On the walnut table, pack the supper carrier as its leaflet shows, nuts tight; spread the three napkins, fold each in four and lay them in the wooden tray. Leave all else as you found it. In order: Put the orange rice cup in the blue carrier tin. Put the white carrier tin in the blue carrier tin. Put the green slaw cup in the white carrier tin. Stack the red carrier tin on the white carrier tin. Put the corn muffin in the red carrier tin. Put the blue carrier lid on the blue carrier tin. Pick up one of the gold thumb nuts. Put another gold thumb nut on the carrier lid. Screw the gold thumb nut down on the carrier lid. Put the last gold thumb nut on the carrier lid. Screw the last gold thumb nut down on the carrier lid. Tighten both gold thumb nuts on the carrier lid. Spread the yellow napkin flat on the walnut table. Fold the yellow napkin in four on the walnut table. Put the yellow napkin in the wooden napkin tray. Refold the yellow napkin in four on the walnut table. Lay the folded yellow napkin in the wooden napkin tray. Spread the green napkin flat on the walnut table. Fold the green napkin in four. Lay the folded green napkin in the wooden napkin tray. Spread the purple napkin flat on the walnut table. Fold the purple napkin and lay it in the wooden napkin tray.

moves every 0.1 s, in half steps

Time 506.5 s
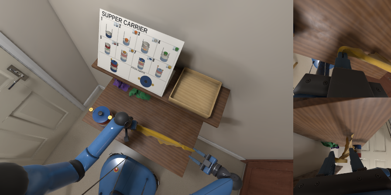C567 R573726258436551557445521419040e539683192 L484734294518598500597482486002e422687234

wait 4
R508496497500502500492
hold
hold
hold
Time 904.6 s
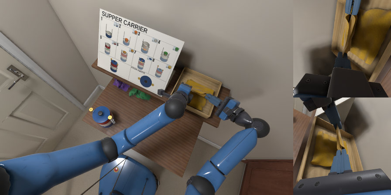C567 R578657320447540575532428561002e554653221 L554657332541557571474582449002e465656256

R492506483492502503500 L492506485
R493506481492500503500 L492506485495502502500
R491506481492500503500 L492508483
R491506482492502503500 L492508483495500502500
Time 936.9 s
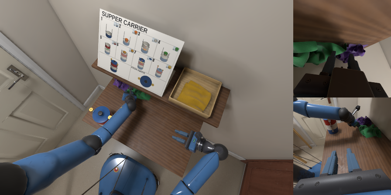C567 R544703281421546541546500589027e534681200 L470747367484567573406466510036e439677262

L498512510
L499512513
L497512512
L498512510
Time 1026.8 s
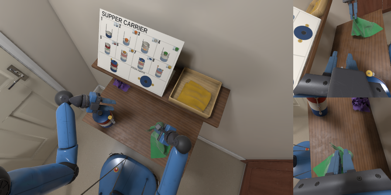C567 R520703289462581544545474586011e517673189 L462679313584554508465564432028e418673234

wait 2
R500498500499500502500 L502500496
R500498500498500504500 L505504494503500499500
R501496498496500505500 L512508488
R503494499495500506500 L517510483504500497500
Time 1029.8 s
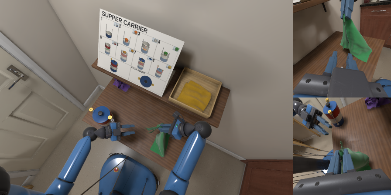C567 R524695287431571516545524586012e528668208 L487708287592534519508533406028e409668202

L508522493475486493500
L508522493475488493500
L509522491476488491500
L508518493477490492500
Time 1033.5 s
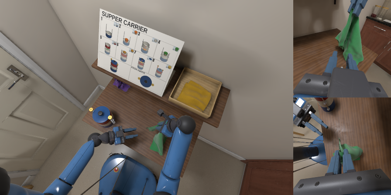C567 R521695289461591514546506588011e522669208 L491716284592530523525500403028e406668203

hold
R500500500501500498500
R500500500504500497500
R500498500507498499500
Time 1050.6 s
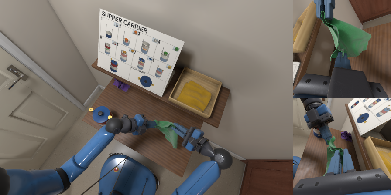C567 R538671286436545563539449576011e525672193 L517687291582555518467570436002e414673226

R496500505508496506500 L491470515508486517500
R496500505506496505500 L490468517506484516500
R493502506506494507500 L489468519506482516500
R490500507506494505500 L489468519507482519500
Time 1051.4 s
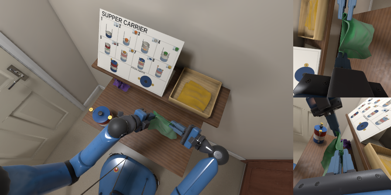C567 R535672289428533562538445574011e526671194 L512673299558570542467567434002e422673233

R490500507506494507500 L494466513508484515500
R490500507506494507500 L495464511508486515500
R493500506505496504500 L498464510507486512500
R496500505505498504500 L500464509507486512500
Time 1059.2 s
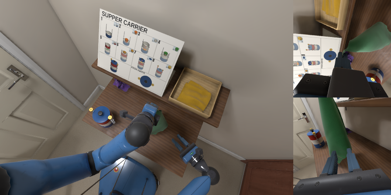C567 R544700276442531575579500561028e516673182 L512652304525571566468571437002e446668243

hold
hold
hold
hold
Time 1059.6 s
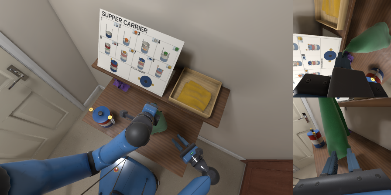C567 R544700276442531575579500561028e516673182 L512652304525571566468571437002e446668243

hold
hold
hold
hold
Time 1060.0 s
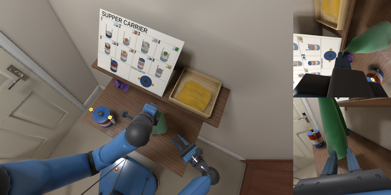C567 R544700276442531575579500561028e516673182 L512652304525571566468571437002e446668243

hold
hold
hold
hold
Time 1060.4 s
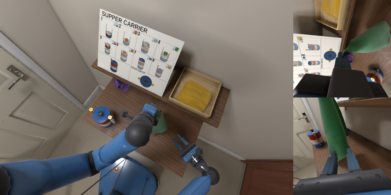C567 R544700276442531575579500561028e516673182 L512652304525571566468571437002e446668243

hold
hold
hold
hold
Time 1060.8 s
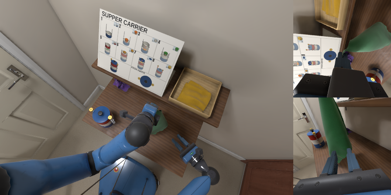C567 R544700276442531575579500561028e516673182 L512652304525571566468571437002e446668243

hold
hold
hold
hold
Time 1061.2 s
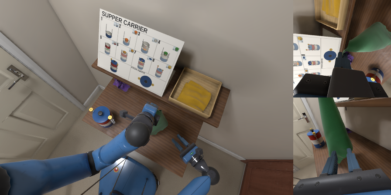C567 R544700276442531575579500561028e516673182 L512652304525571566468571437002e446668243

hold
hold
hold
hold
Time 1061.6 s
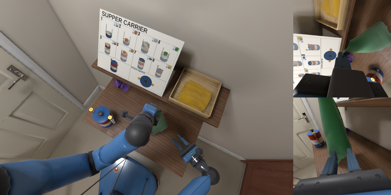C567 R544700276442531575579500561028e516673182 L512652304525571566468571437002e446668243

hold
hold
hold
hold
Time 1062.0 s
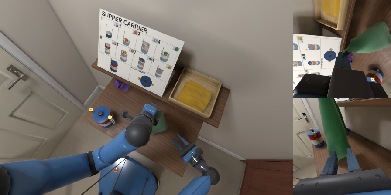C567 R544700276442531575579500561028e516673182 L512652304525571566468571437002e446668243

hold
hold
hold
hold
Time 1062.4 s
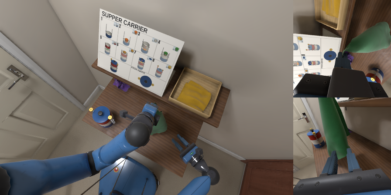C567 R544700276442531575579500561028e516673182 L512652304525571566468571437002e446668243

hold
hold
hold
hold
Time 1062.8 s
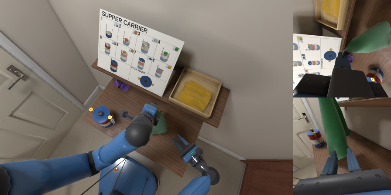C567 R544700276442531575579500561028e516673182 L512652304525571566468571437002e446668243

hold
hold
hold
hold
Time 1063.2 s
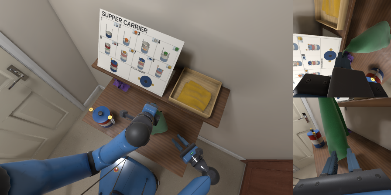C567 R544700276442531575579500561028e516673182 L512652304525571566468571437002e446668243

hold
hold
hold
hold
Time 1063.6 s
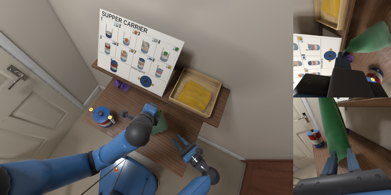C567 R544700276442531575579500561028e516673182 L512652304525571566468571437002e446668243

hold
hold
hold
hold
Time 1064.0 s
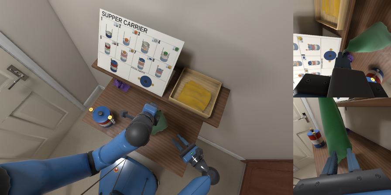C567 R544700276442531575579500561028e516673182 L512652304525571566468571437002e446668243

hold
hold
hold
hold
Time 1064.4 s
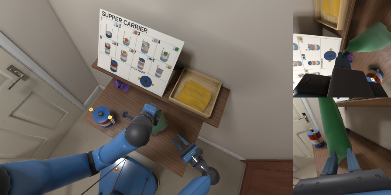C567 R544700276442531575579500561028e516673182 L512652304525571566468571437002e446668243

hold
L500500500500502500500
L500500500501506498500
L500500500501510498500
L502500501502514496500
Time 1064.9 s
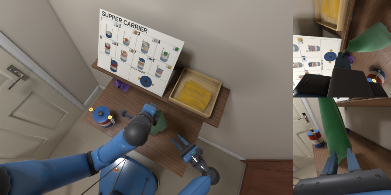C567 R544700276442531575579500561028e516673182 L512652304528570565465571439002e445668243

L502498501502520496500
L503498499500524496500
L504500500501526494500
L504500500503528495500
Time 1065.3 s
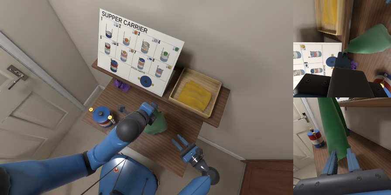C567 R544700276442531575579500561028e516673182 L513652304542569560458573446002e440670243

L503500499503528495500
L503500499501526494500
L505500498501526494500
L504500497503528495500
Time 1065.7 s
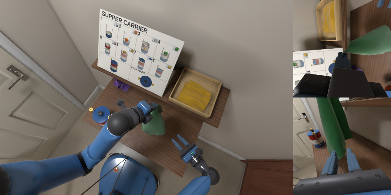C567 R544700276442531575579500561028e516673182 L514652304554566552452575455002e435671243

L503500499503528495500
L503500499501528494500
L504500497501528494500
L502500496501528494500
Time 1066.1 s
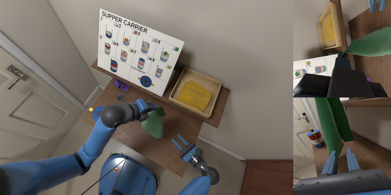C567 R544700276442531575579500561028e516673182 L514652304568563538446578468002e432671243

L502500496502528496500
L501500498502526496500
L501500498501526494500
L502500496501528494500
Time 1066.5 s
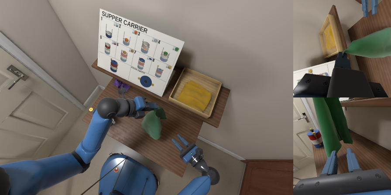C567 R544700276442531575579500561028e516673182 L515652303577560523444580480002e431671245

L502498496503528495500
L501498498503528495500
L501500498500528496500
L500500496500528496500
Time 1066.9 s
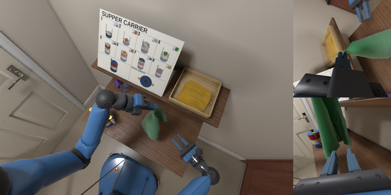C567 R544700276442531575579500561028e516673182 L515652302582556506444583493002e431670249

L500500496503526495500
L499500497503526495500
L499500497500528496500
L497500496500528496500
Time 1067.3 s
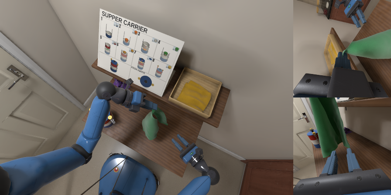C567 R544700276442531575579500561028e516673182 L515652302584553490447585505002e432669253

L497500496503528495500
L499500497503526495500
L500500496500526496500
L497498496500528496500
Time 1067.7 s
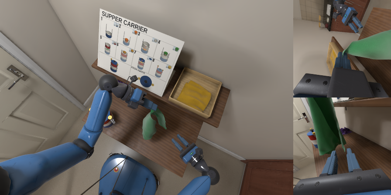C567 R544700276442531575579500561028e516673182 L515653301582550473453587516002e434667259

L497498496503528495500
L497500496503526495500
L497500496500520496500
L496498498501516498500
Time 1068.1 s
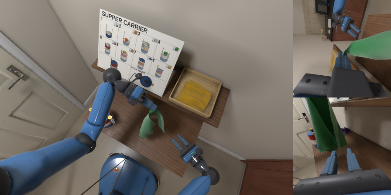C567 R544700276442531575579500561028e516673182 L514653300578547459460588525002e436665264

L498500499501512498500
L498500499501508498500
hold
hold
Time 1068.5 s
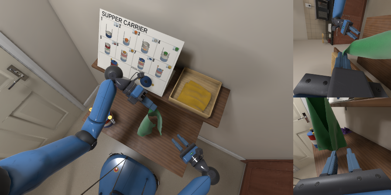C567 R544700276442531575579500561028e516673182 L514653300575546453463589529002e437664266

hold
hold
hold
hold
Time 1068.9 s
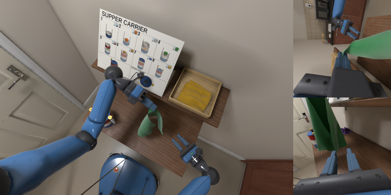C567 R544700276442531575579500561028e516673182 L514653300575546453463588529002e437664266

hold
hold
hold
hold
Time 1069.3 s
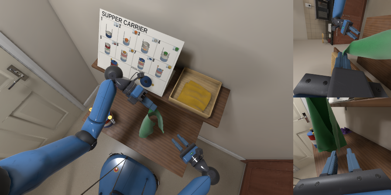C567 R544700276442531575579500561028e516673182 L514653300575546453463588529002e437664266

hold
hold
hold
hold
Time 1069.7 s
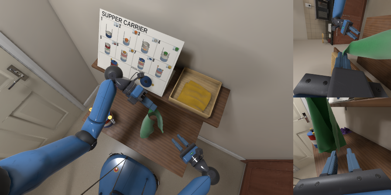C567 R544700276442531575579500561028e516673182 L514653300575546453463588529002e437664266

hold
hold
hold
hold
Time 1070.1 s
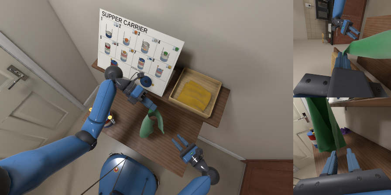C567 R544700276442531575579500561028e516673182 L514653300575546453463588529002e437664266

hold
hold
hold
hold
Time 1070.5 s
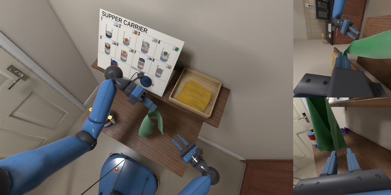C567 R544700276442531575579500561028e516673182 L514653300575546453463588529002e437664266

hold
hold
hold
hold
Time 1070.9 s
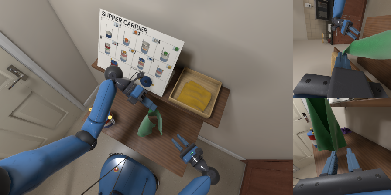C567 R544700276442531575579500561028e516673182 L514653300575546453463588529002e437664266

hold
hold
hold
hold
